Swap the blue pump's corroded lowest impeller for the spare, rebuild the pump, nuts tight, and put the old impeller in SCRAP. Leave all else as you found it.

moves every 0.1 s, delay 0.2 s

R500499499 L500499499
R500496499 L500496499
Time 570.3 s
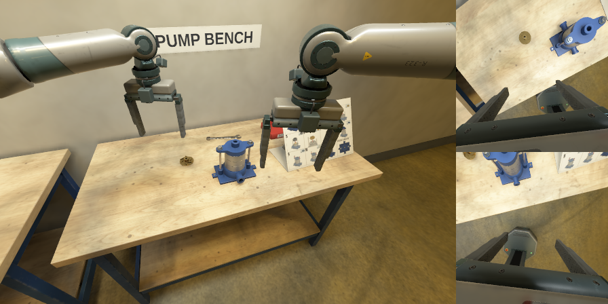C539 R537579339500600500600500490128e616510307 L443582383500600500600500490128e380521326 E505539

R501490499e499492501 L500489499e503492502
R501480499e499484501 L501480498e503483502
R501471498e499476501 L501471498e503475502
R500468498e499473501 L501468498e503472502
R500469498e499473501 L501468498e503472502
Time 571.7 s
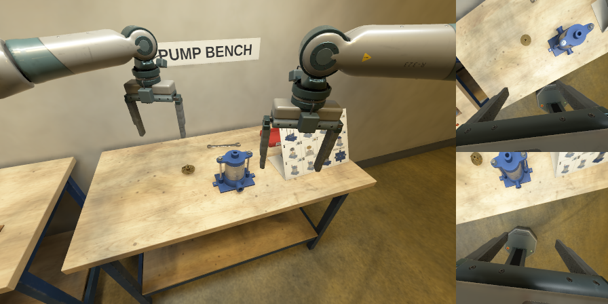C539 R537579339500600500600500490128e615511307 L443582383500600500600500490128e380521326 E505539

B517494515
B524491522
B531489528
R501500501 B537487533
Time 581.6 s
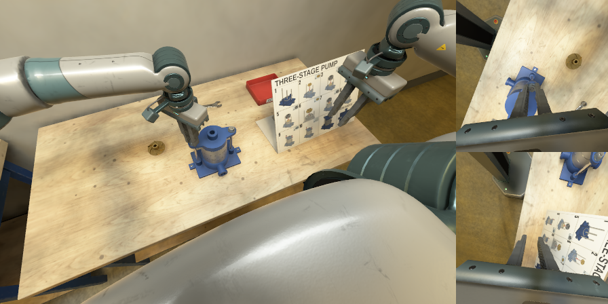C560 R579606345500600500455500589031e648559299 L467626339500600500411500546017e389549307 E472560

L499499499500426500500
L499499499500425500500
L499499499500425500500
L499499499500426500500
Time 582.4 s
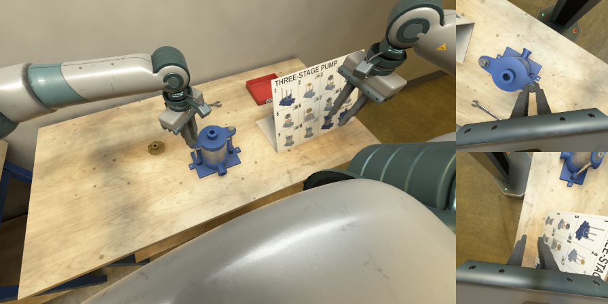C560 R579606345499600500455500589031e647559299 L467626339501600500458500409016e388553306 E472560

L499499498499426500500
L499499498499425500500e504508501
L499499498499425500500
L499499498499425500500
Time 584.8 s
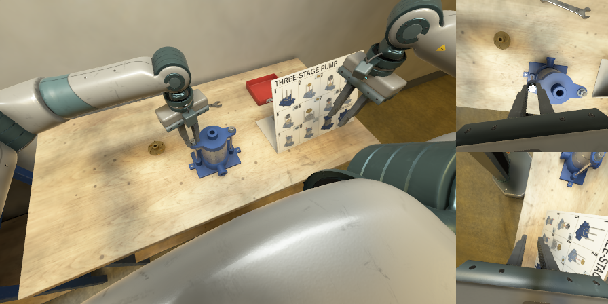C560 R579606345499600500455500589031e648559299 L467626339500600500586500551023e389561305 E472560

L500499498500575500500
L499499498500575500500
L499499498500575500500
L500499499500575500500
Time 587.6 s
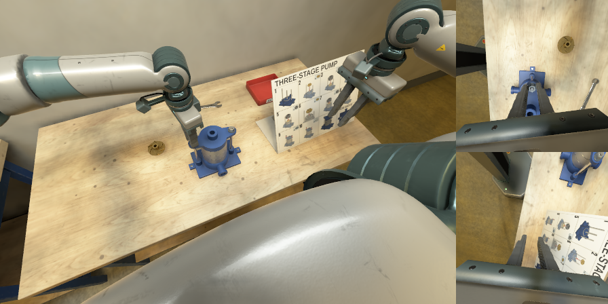C560 R579606345500600500455500589031e648559299 L467626339500600500444500583023e389548307 E472560

L500499499500428500500e500502500
L500499499500426500500
L500499499500425500500
L500499499500425500500
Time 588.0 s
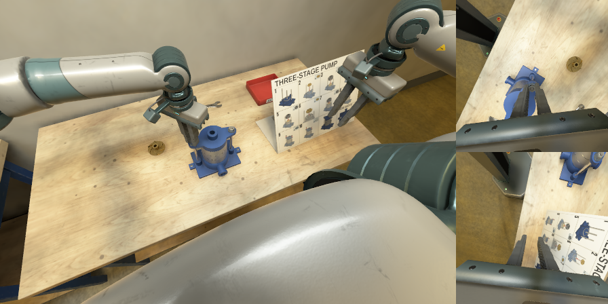C560 R579606345500600500455500589031e648559299 L467626339500600500408500538016e389549307 E472560

L499499499500425500500
L499499499500425500500
L499499499500425501500
L499499499500425501500e502504501
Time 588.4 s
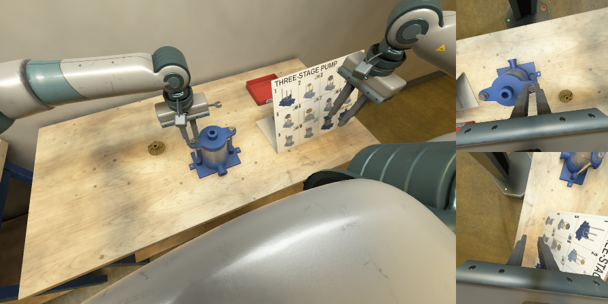C560 R579606345500600500455500589031e648559299 L467626339500600500409500458016e389550307 E472560

L499499499500425501500
L499499499500425500500
L499499499500425500500
L499499498500425500500
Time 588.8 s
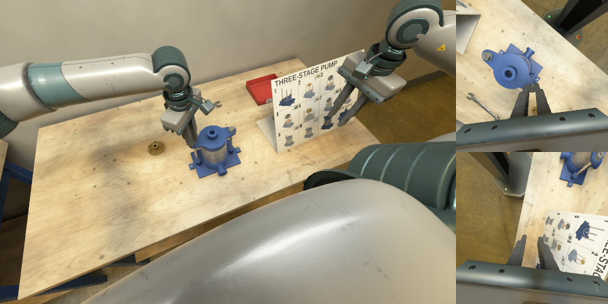C560 R579606345499600500455500589031e647559299 L467625339500600500470500405016e388552307 E472560

L499499498500425500500
L499499498500425500500e502507500
L499499498500425500500
L499499498500425500500
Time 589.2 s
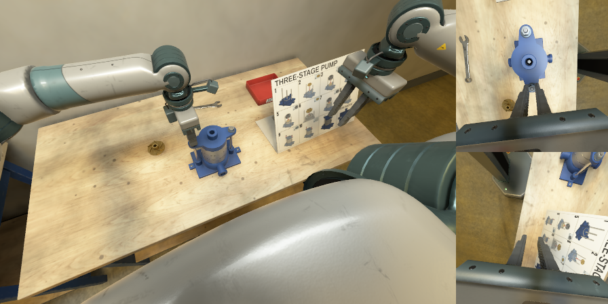C560 R579606345499600500455500589031e647559299 L467625339500600500550500413016e388555306 E472560

L499499498500425500500
L499499498500425500500
L499499498500425500500e503510500
L499499498500425500500
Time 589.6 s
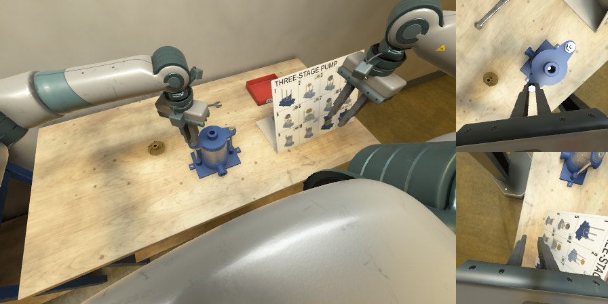C560 R579606344499600500455500589031e647559299 L467626339500600500598500479016e389558306 E472560

L500499498500424500500e502508500
L500499498500426499500
L500499498500443499500
L500499498500466499500
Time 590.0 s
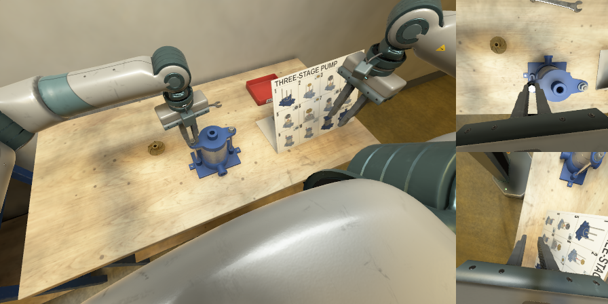C560 R579606344499600500455500589031e647559299 L467625339500600500582500558016e389561305 E472560

hold
hold
hold
hold
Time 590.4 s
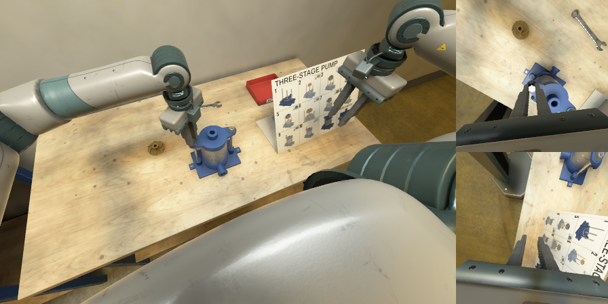C560 R579606345500600500455500589031e648559299 L467625339500600500544500590016e389563305 E472560

L500499498500523500510
L500499498500546500507
L500499498500565500500
L500499499500572500500e500488502
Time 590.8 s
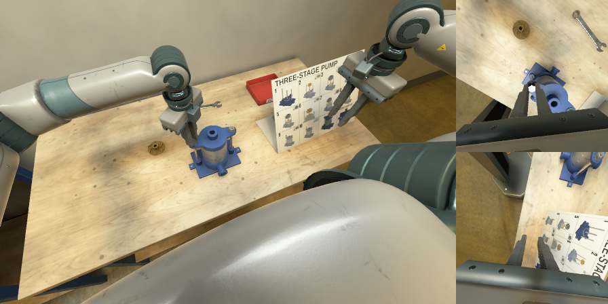C560 R579606345500600500455500589031e648559299 L467625339500600500547500588026e389563305 E472560

L499499499500574500500
L499499499500575500500
L499499498500575500500
L499499499500575500500
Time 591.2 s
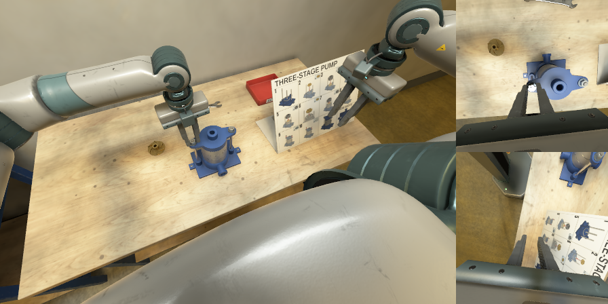C560 R579606345500600500455500589031e648559299 L467625339500600500594500533023e389559306 E472560

L499499499500575500500e501490502
L500499499500575500500
L500499498500575500500
L500499498501575500500
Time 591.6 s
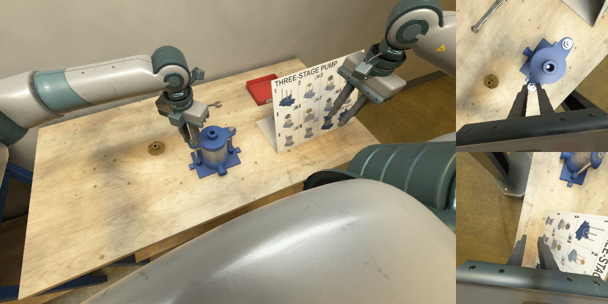C560 R579606345500600500455500589031e648559299 L467626339500600500588500452023e389557306 E472560

L499499498501575500500
L499499499501575500500e500491501
L500499499500575500500
L500499499500575500500
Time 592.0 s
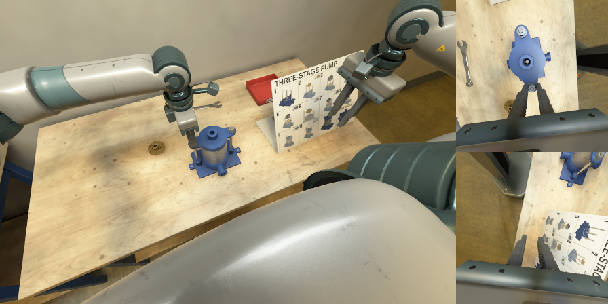C560 R579606345500600500455500589031e648559299 L467626339500600500524500403023e389554306 E472560

L500499498500575500500
L499499498500575500500
L499499498500575500500e501494501
L499499499500575500500
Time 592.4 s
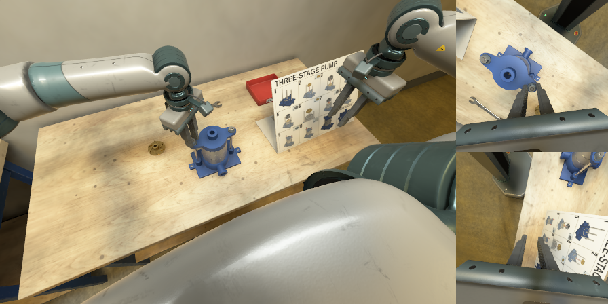C560 R579606345499600500455500589031e648559299 L467625339500600500445500417023e389552307 E472560

L500499499500575499500
L500499499500575499500
L500499499500575500500e501494501
L499499499501575500500
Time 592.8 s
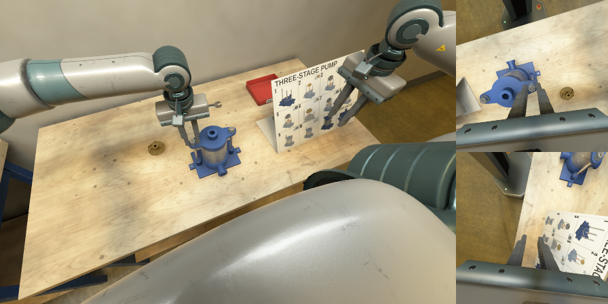C560 R579606345500600500455500589031e648559299 L467625339500600500401500485023e389550307 E472560

L500499498500574500500
L500499498500557500500
L500499498500534500500
hold
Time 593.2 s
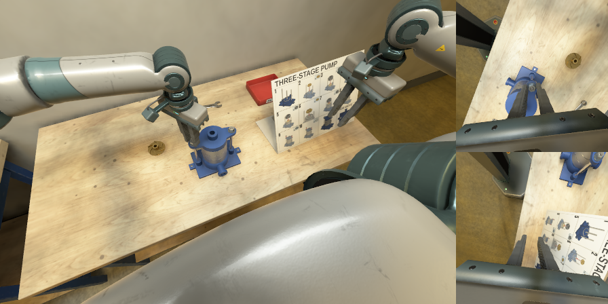C560 R579606345500600500455500589031e648559299 L467626339500600500422500562023e389548307 E472560

hold
hold
hold
L499499499500477500477
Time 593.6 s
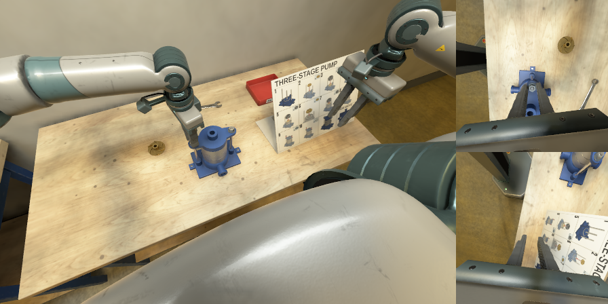C560 R579606345500600500455500589031e648559299 L467626339500600500444500583023e389548307 E472560

L499499499500454500500e500502500
L499499499500435500500
L499499498500428500500
L499499499500426500500e500503500
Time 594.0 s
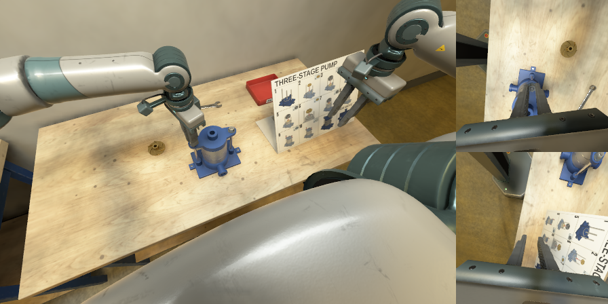C560 R579606345500600500455500589031e648559299 L467626339500600500429500571016e389548307 E472560

L499499499500425500500
L499499499500425500500
L499499499500425500500
L499499499500425500500
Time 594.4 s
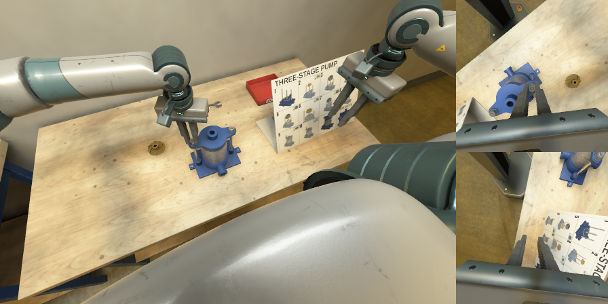C560 R579606345499600500455500589031e647559299 L467625339500600500400500498016e389549307 E472560

L499499499500425500500
L499499499500425500500e503505501
L499499498500425500500
L499499498500425501500
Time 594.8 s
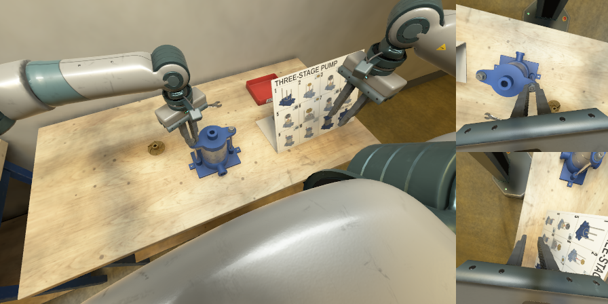C560 R579606345499600500455500589031e647559299 L467625339500600500434500425016e388551306 E472560

L499499498500425500500
L499499498500425500500
L499499498500425500500e501505500
L499499498499425500500
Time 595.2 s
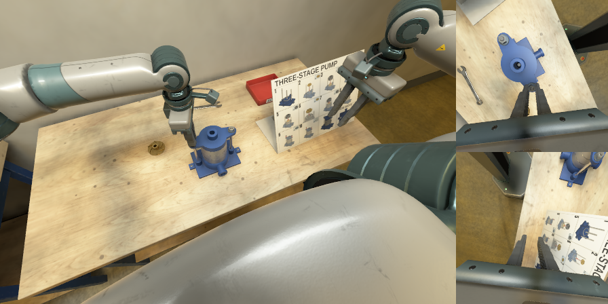C560 R579606345499600500455500589031e647559299 L467625339500600500511500401016e388553306 E472560

L499499498499425500500
L499499498499425500500
L499499498499425500500
L499499498500425500500
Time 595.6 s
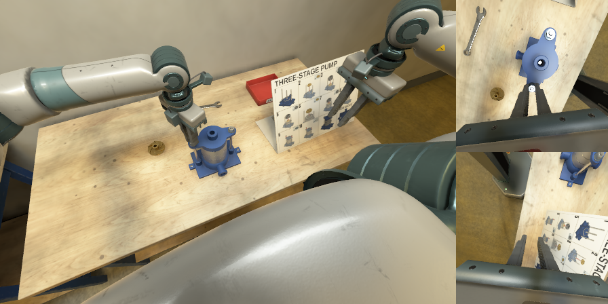C560 R579606345499600500455500589031e647559299 L467625339500600500581500441016e388555306 E472560

L499499498500425500500
L499499498500425500500e502508500
L499499498500425500500
L499499498500426500500
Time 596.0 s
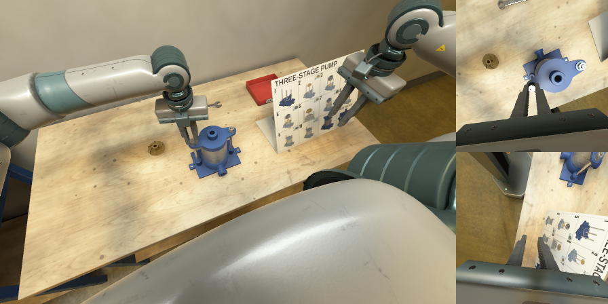C560 R579606344499600500455500589031e647559299 L467625339500600500598500520016e389559305 E472560

L499499498500443500500
L499499498500466500500
L499499498500485500500
hold
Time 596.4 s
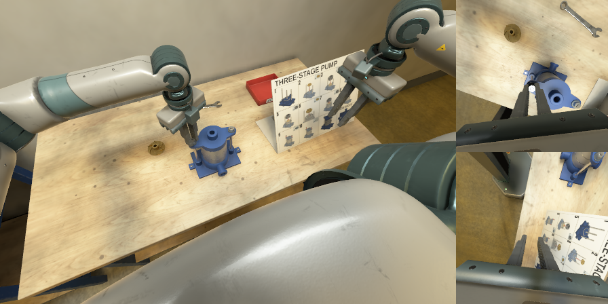C560 R579606344499600500455500589031e647559299 L467625339500600500555500584016e389561305 E472560

hold
hold
hold
L499499498500524500510
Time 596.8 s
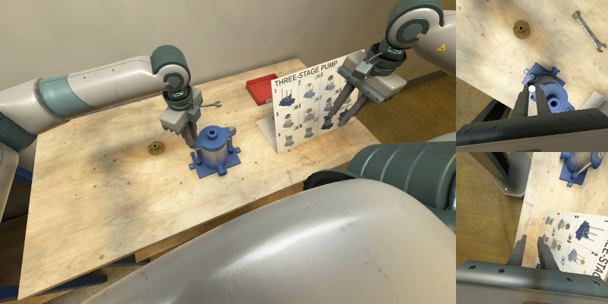C560 R579606344499600500455500589031e647559299 L467625339500600500543500590016e389562305 E472560

L499499498500547500507
L499499498500566500500e500489502
L500499499500572500500
L500499499500574500500
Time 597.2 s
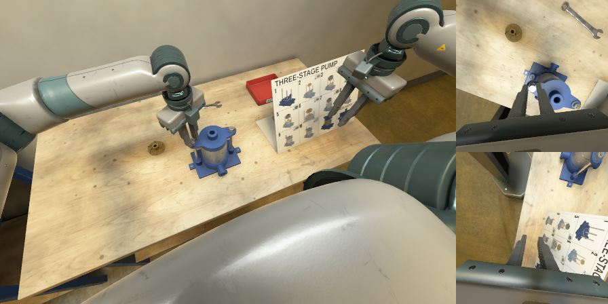C560 R579606345500600500455500589031e648559299 L467625339500600500567500575023e389562305 E472560

L500499499500575500500
L500499499500575500500
L500499499500575500500e501489502
L500499498500575500500
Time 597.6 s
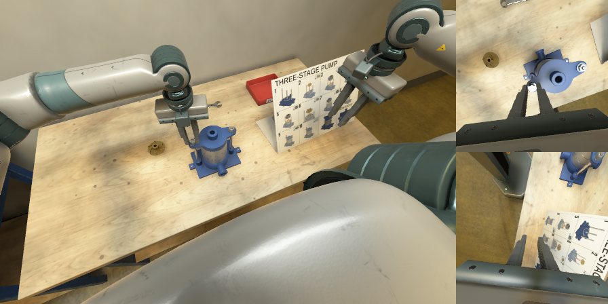C560 R579606345499600500455500589031e648559299 L467625339500600500600500502023e389558306 E472560

L500499498500575500500
L500499498500575500500
L499499499500575500500
L499499499500575500500
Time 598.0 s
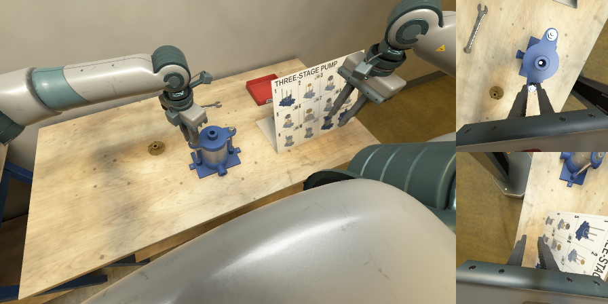C560 R579606345500600500455500589031e648559299 L467625339500600500569500428023e389555306 E472560

L499499499500575500500e500492501
L500499499500575499500
L500499498500575499500
L500499498500575500500
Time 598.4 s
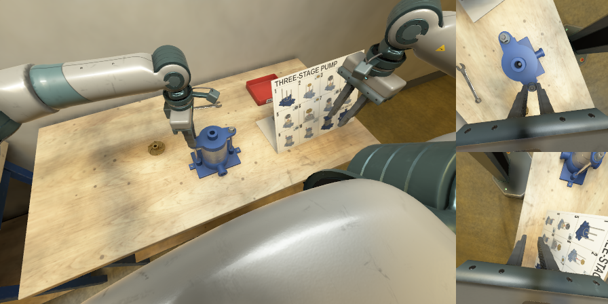C560 R579606345500600500455500589031e648559299 L467625339500600500493500400023e389553306 E472560

L499499498501575500500e501493501
L500499499501575500500
L500499499501575499500
L500499499500575499500
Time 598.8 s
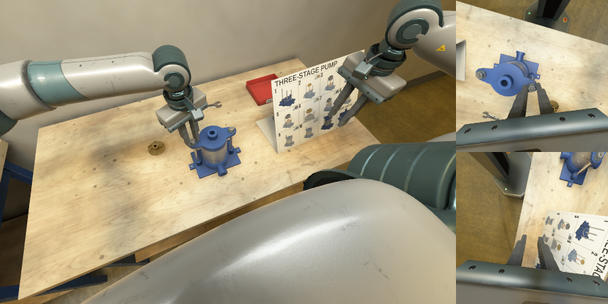C560 R579606345500600500455500589031e648559299 L467625339500600500422500438023e389551307 E472560

L499499498500575500500
L499499499500575500500e503493502
L499499498500575500500
L500499499500574500500
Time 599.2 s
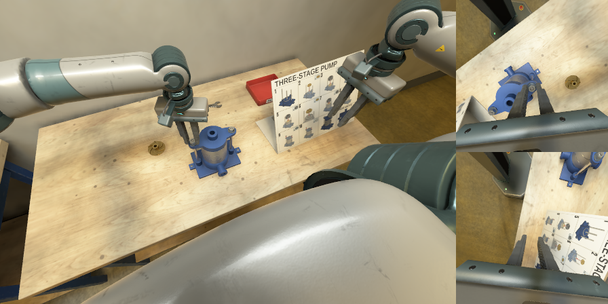C560 R579606345500600500455500589031e648559299 L467625339500600500401500516023e389550307 E472560

L500499498500557500500
L500499498500534500500
hold
hold
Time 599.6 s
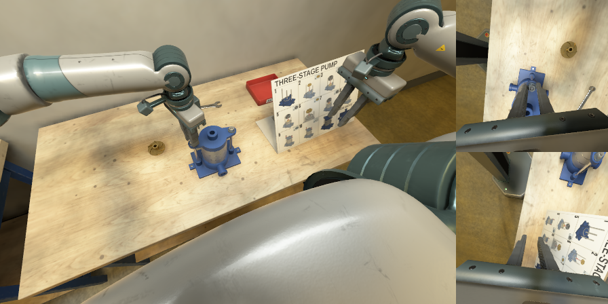C560 R579606345499600500455500589031e648559299 L467625339500600500438500578023e389547307 E472560

hold
hold
L499499499500477499477
L499499499500454499500
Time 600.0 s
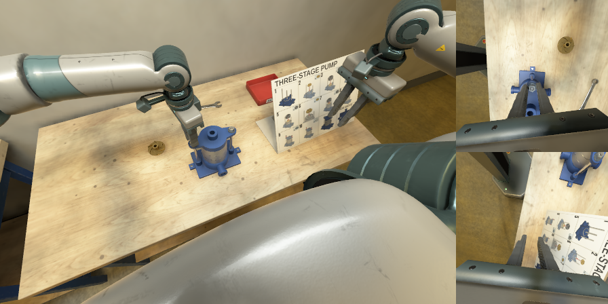C560 R579606345500600500455500589031e648559299 L467625339500600500444500583023e389547307 E472560

L499499499500435500500e500502500
L499499499500428500500
L499499499500426500500
L499499499500425500500
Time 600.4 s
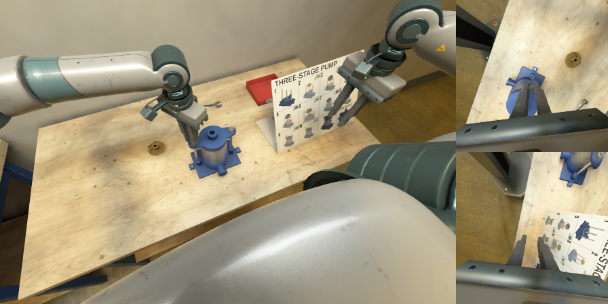C560 R579606345499600500455500589031e648559299 L467625339500600500412501547016e389548307 E472560

L499499499500425501500
L499499499500425501500
L499499499500425501500e502503501
L499499499500425500500
